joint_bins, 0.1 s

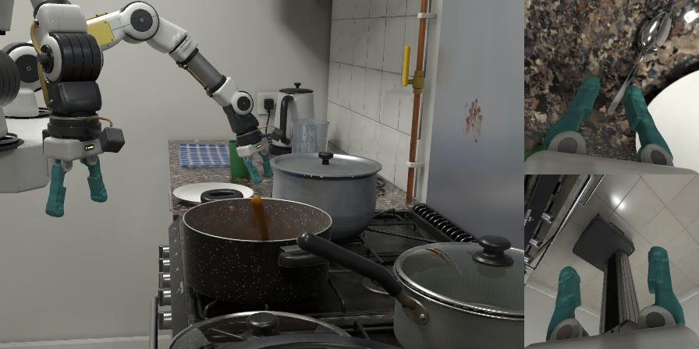R joints 13 7 -39 135 6 40 -22, 240 -401 177, 0 0 -100, -57 -82 0, 72. L joints 20 61 8 74 4 28 -77, 610 296 49, 34 -6 -94, -79 -56 -25, 25. Torso joints 784. Camera 357 -1271 411, 16 96 -22, 99 -15 2

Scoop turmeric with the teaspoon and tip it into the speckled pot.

128 128 128 128 128 128 128 255 137 134 139 120 131 139 116 92 128
